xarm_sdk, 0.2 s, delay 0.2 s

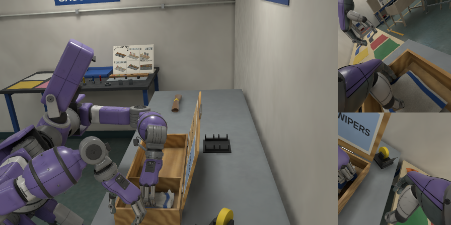R 453 -366 1032, -20 3 -98, 97 -16 -20, 59, tips 15 10 124, 21 84 125, 4 84 126, -13 84 122. L 481 -158 941, 2 10 -100, 14 99 10, 58, tips 15 -10 125, 21 -84 126, 4 -83 125, -13 -84 122. Base. Camera 702 -1072 1628, -13 92 -37, 99 12 -6
right.set_servo_cartesian([453.5, -366.0, 1032.4, -168.3, 0.1, 80.7])
right.set_gripper_position(522)
right.move_thumb(15.2, 9.6, 123.8)
right.move_index(20.8, 83.5, 125.2)
right.move_middle(4.1, 83.7, 125.7)
right.move_ring(-12.8, 83.8, 121.9)
left.set_servo_cartesian([480.6, -157.9, 941.4, 174.3, 0.2, 172.1])
left.set_gripper_position(516)
left.move_thumb(15.1, -10.2, 124.5)
left.move_index(20.7, -83.8, 125.6)
left.move_middle(4.4, -83.3, 125.4)
left.move_ring(-12.7, -84.1, 121.7)
base.move(0.0, 0.0, 0.0)

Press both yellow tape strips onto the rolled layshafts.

right.set_servo_cartesian([453.3, -366.2, 1032.4, -168.3, 0.1, 80.7])
right.set_gripper_position(527)
right.move_thumb(15.2, 9.5, 123.8)
right.move_index(20.7, 83.6, 125.5)
right.move_ring(-12.9, 84.0, 121.9)
left.set_servo_cartesian([480.1, -154.9, 941.1, 177.5, 0.2, 172.7])
left.set_gripper_position(515)
left.move_thumb(15.2, -10.5, 124.6)
left.move_index(20.6, -83.3, 125.1)
left.move_middle(4.2, -84.1, 124.8)
left.move_ring(-12.7, -84.2, 121.6)
base.move(0.0, -0.1, 0.0)
